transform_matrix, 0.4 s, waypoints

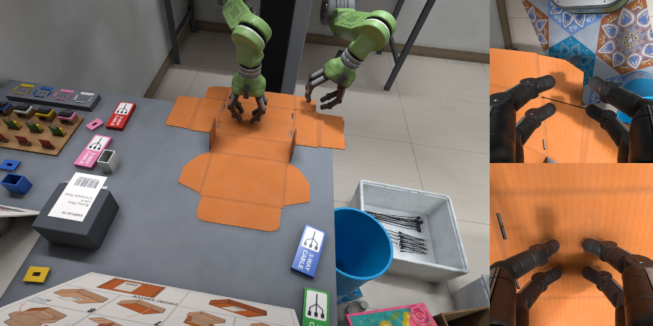R 520 -31 22, 0 0 -100, 0 100 0, 24, tips 19 -20 146, 18 20 147, -18 20 147, -18 -20 146. L 416 177 32, 1 -38 -92, 0 92 -38, 36, tips 18 26 147, 18 -26 146, -18 -26 147, -18 26 146. Base. Camera 1183 46 634, -61 -7 -79, -16 99 3
right matrix: -1.000 -0.002 0.000 0.520 -0.002 1.000 -0.003 -0.031 0.000 -0.003 -1.000 0.022; gripper: 0.024; thumb: 0.019 -0.020 0.146; index: 0.018 0.020 0.147; middle: -0.018 0.020 0.147; ring: -0.018 -0.020 0.146
left matrix: -1.000 -0.003 0.010 0.416 -0.007 0.923 -0.384 0.177 -0.008 -0.384 -0.923 0.032; gripper: 0.036; thumb: 0.018 0.026 0.147; index: 0.018 -0.026 0.146; middle: -0.018 -0.026 0.147; ring: -0.018 0.026 0.146
base: 0.000 0.000 0.000

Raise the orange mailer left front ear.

right matrix: -1.000 -0.002 0.000 0.520 -0.002 1.000 0.001 -0.031 0.000 0.001 -1.000 0.006; gripper: 0.025; index: 0.018 0.019 0.146; middle: -0.018 0.020 0.146
left matrix: -1.000 -0.004 0.003 0.415 -0.005 0.907 -0.420 0.177 -0.001 -0.420 -0.907 0.008; index: 0.018 -0.025 0.146; ring: -0.018 0.025 0.146
